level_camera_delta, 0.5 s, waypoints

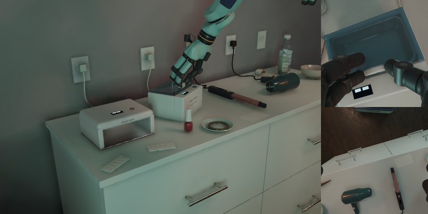R 542 38 1039, 0 100 0, -97 0 -25, 152, tips 0 -92 177, 15 90 178, -15 90 178. L 74 326 1142, -42 88 24, 68 13 72, 29, tips 0 27 176, 15 -23 177, -15 -26 178. Camera 457, -1 35 94, 100 3 0

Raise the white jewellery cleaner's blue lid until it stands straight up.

R500500500 L490472505500500500484t500494498i500503500m500506498
